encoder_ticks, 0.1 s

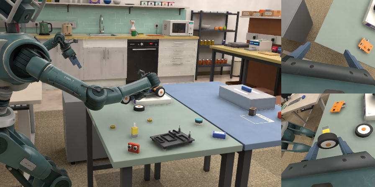R joints 55 36 -40 62 -72 101 -73, 515 -201 108, -25 78 -58, 97 17 -19, 62. L joints 23 63 0 118 -117 95 24, 458 397 186, 50 0 -87, -1 -100 0, 110. Torso joints 355. Base. Camera -159 -1477 535, 49 83 -27, 86 -51 3
2675,2459,1597,2757,1227,3197,1215,62,2304,2769,2052,3387,720,3134,2323,110,355,0,0,2048

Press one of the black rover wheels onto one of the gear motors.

2675,2459,1597,2757,1228,3198,1215,51,2304,2769,2052,3388,720,3134,2323,110,355,16,-34,2033
